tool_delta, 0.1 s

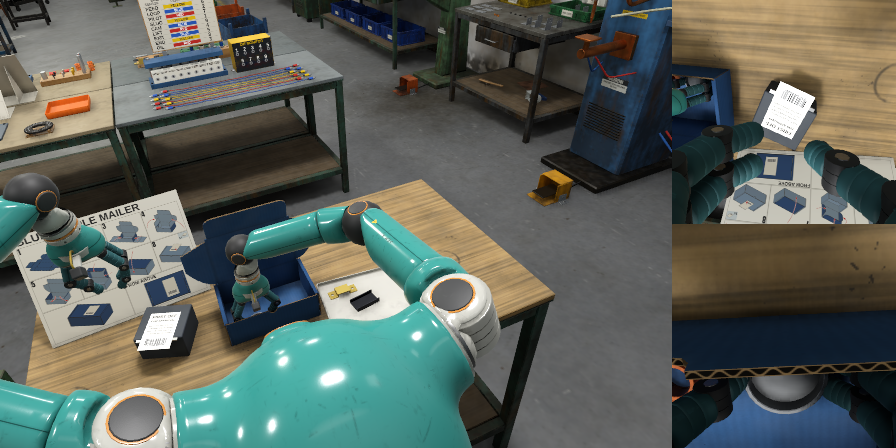R -265 893 813, 0 100 0, -93 0 -38, 45, tips 0 -31 145, 12 31 147, -12 32 147. L -475 578 636, 6 98 21, -92 13 -38, 26, tips 0 22 146, 12 -21 147, -12 -21 146. Base. Camera 1739, -4 59 80, 100 7 0

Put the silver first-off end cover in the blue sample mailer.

R500499509500500500485t500516496i500488497m500487497 L500500499500500500501t500500499i500500499m500500500 B500500500
